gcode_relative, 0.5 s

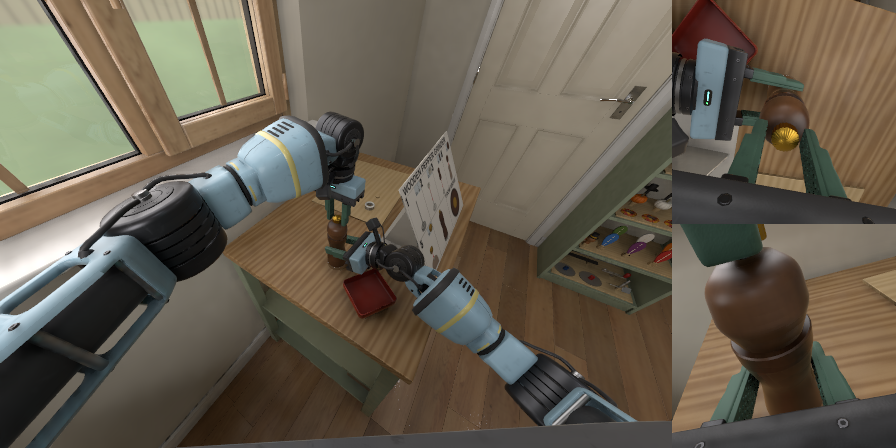R 606 -20 80, 59 74 -33, 78 -62 0, 46. L 602 -25 188, 0 1 -100, 58 81 1, 33. Base. Camera 182 -3 567, 72 -3 -69, -4 -100 0

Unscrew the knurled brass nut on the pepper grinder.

T1 G91 G1 X0.0 Y0.0 Z0.0 A0.0 B0.0 C0.0 S36.3
T2 G91 G1 X0.0 Y0.7 Z0.4 A0.0 B0.0 C1.8 S0.0
